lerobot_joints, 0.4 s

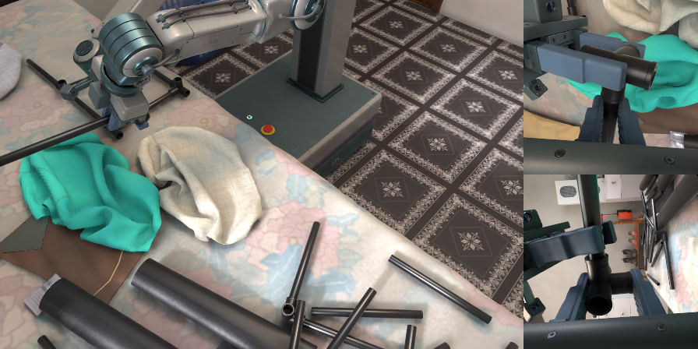R joints 34 -15 36 84 -70 157, 664 153 215, 15 99 0, 3 -1 -100, 43. L joints 35 0 68 27 -92 -4, 713 142 225, 16 -46 -88, 17 89 -43, 15. Torso joints 674. Camera 914 726 744, -45 -44 -78, -70 71 0
{"right_j1.pos": 33.7, "right_j2.pos": -15.2, "right_j3.pos": 35.6, "right_j4.pos": 84.0, "right_j5.pos": -69.5, "right_j6.pos": 157.4, "right_grip.pos": 39, "left_j1.pos": 35.1, "left_j2.pos": -0.4, "left_j3.pos": 67.8, "left_j4.pos": 26.7, "left_j5.pos": -92.3, "left_j6.pos": -4.0, "left_grip.pos": 14, "t1.pos": 673.8}

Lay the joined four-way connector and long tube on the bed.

{"right_j1.pos": 34.0, "right_j2.pos": -15.1, "right_j3.pos": 35.2, "right_j4.pos": 84.4, "right_j5.pos": -69.2, "right_j6.pos": 157.1, "right_grip.pos": 30, "left_j1.pos": 35.5, "left_j2.pos": 2.6, "left_j3.pos": 63.9, "left_j4.pos": 39.6, "left_j5.pos": -91.2, "left_j6.pos": -4.5, "left_grip.pos": 0, "t1.pos": 673.8}
